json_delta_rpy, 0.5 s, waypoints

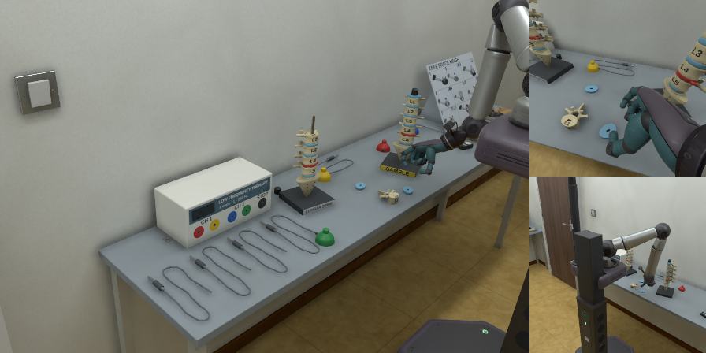R 410 -69 72, 5 51 -86, 100 -9 0, 32, tips 16 15 109, 16 79 109, 6 44 74, -10 40 66, -22 39 60. Base. Camera -308 1357 817, 62 -63 -46, -70 -72 4

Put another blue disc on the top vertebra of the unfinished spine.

{"arm": {"position": {"x": -8.3, "y": -4.4, "z": -38.7}, "rotation": {"roll": -0.1, "pitch": 0.2, "yaw": -2.3}, "thumb": {"thumb_x": 0.1, "thumb_y": -0.3, "thumb_z": 0.2}, "index": {"index_x": 0.1, "index_y": 0.4, "index_z": 0.2}, "middle": {"middle_x": 0.0, "middle_y": 0.0, "middle_z": 0.1}, "ring": {"ring_x": -0.1, "ring_y": 0.0, "ring_z": 0.0}, "little": {"little_x": 0.1, "little_y": 0.0, "little_z": 0.1}}, "base": {"forward": 0.0, "left": -0.1, "turn_left": 0.0}}
